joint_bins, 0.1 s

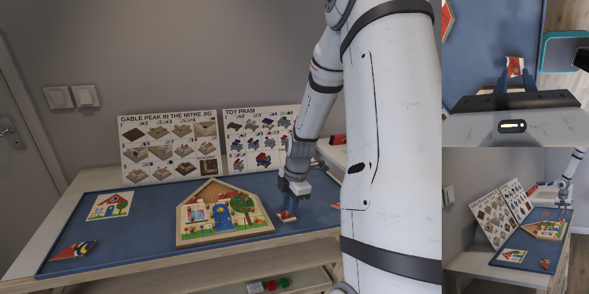R joints 18 35 121 0 24 69, 483 -139 61, 0 0 -100, -100 -6 0, 30. Torso joints 530. Camera 22 165 548, 87 -15 -47, -17 -98 -1

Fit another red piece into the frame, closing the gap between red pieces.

128 131 128 128 125 128 71 128
